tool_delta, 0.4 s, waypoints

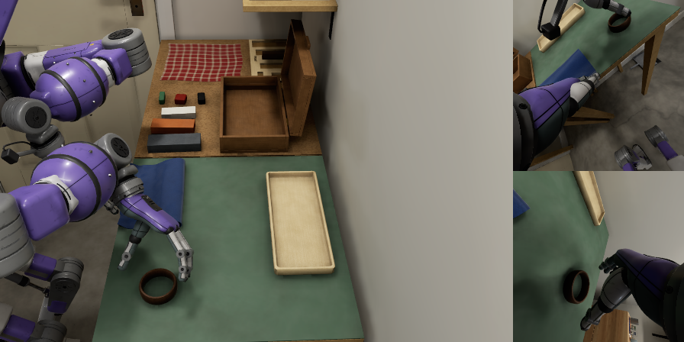R -176 722 547, -9 77 -63, 99 0 -14, 96, tips 15 -12 123, 21 106 124, 4 106 125, -12 107 122. L -394 750 744, -32 95 2, -95 -32 4, 30, tips 55 -104 74, 27 -144 97, 4 -153 102, -17 -144 98. Base. Camera 1634, 1 66 75, 100 -2 0

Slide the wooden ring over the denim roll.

R500500500t500500500i500500500m500501500r500500500 L495456472518500499501t500500500i500500500m500500500r499501501
